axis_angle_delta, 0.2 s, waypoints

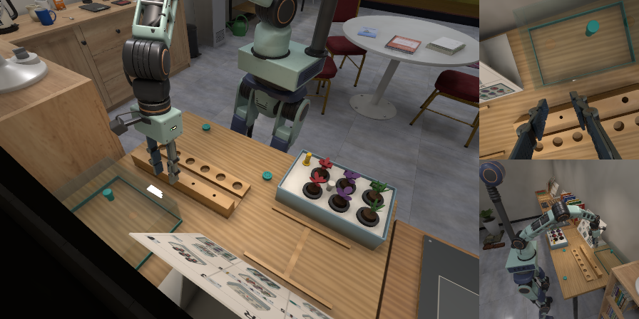R 625 107 170, 12 3 -99, 13 -99 -1, 44. Camera 812 505 644, -53 -43 -73, -65 76 3

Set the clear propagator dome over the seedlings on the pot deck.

position: 4.4 -2.7 0.1; rotation: -0.18 -0.98 0.00 1.6
